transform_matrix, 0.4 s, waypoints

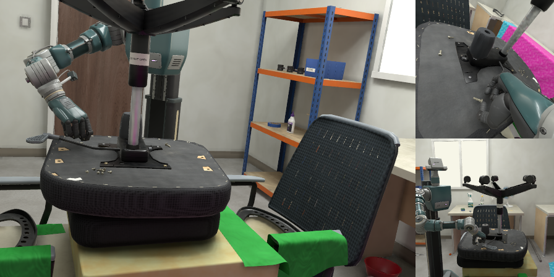R 534 66 832, -21 1 -98, 8 100 -1, 9, tips 18 30 106, 18 64 108, 6 43 75, -10 40 66, -22 39 60. Camera 1526 888 1144, -91 -37 -21, -40 91 11
matrix: -0.975 0.081 -0.207 0.534 0.082 0.997 0.006 0.066 0.207 -0.012 -0.978 0.832; gripper: 0.009; thumb: 0.018 0.030 0.106; index: 0.018 0.064 0.108; middle: 0.006 0.043 0.075; ring: -0.010 0.040 0.066; little: -0.022 0.039 0.060

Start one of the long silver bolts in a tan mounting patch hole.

matrix: -0.975 0.081 -0.207 0.533 0.081 0.997 0.006 0.066 0.207 -0.011 -0.978 0.812; thumb: 0.018 0.030 0.107; middle: 0.006 0.044 0.074; ring: -0.010 0.040 0.067
